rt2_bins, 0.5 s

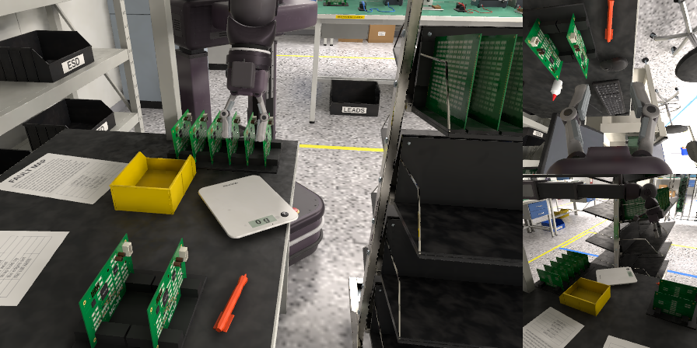R 800 -615 286, 21 -27 -94, 75 66 -2, 42. Camera 1288 -951 548, -69 53 -49, 61 79 0

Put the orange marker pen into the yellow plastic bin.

0 162 78 130 125 119 105 103
